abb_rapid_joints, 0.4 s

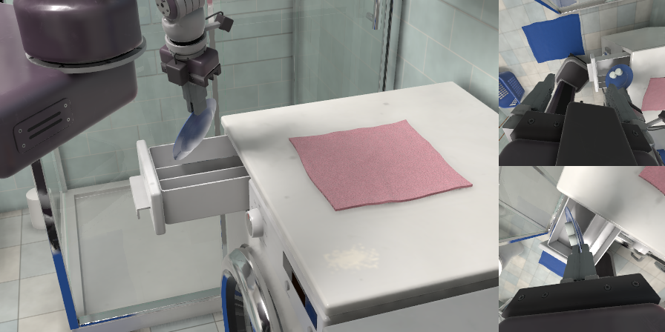R joints -18 32 55 79 -53 -1 -104, 440 -64 947, 23 9 -97, -7 -99 -10, 4. L joints -4 31 8 104 0 37 28, 460 161 1129, 0 0 -100, 41 -91 0, 94. Torso joints 890. Camera -428 -673 1453, 74 43 -52, 49 -87 -3
T_ROB_R: MoveAbsJ [-17.9,32.4,55.2,78.6,-53.3,-0.8,-104.1], vmax, fine, tool0;
T_ROB_R: g_MoveTo 3.8;
T_ROB_L: MoveAbsJ [-4.0,31.3,8.0,104.1,0.0,36.8,27.9], vmax, fine, tool0;
T_ROB_L: g_MoveTo 94.0;
Set_torso [890.2];

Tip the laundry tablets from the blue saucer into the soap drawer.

T_ROB_R: MoveAbsJ [-27.1,34.6,52.6,74.3,-50.2,13.6,-101.0], vmax, fine, tool0;
T_ROB_R: g_MoveTo 0.0;
T_ROB_L: MoveAbsJ [-4.0,31.3,8.0,104.0,0.1,36.8,27.8], vmax, fine, tool0;
